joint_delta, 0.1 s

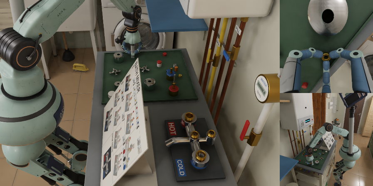R joints -46 52 82 -9 42 -37, 381 424 16, 0 -1 -100, 2 100 -1, 19, tips 0 -18 132, 15 9 132, -15 9 132. Torso joints 269. Base. Camera 349 -807 827, 4 75 -66, 100 -6 0

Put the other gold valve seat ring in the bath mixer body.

R517469526504504480485t500503498i497498498m504498498 B500500500
